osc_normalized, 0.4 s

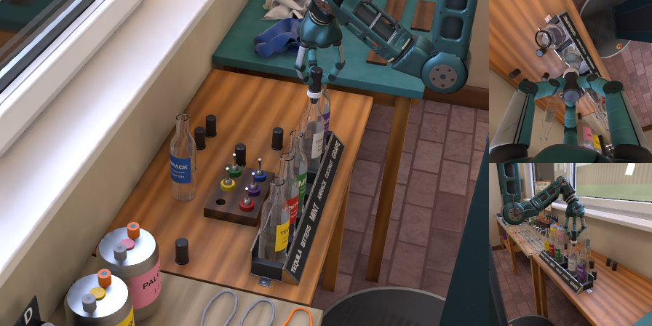R 336 -22 266, 0 0 -100, -61 80 0, 20, tips 0 -17 151, 18 10 151, -16 9 151. Base. Camera -208 1405 1174, 36 -71 -60, -88 -46 3

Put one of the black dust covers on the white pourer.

[0.000, -0.001, 0.010, 0.000, 0.000, 0.000, 0.72, 0.000, -0.141, 0.076, 0.232, 0.100, 0.163, -0.231, 0.094, 0.174, 0.000, 0.000, 0.000]
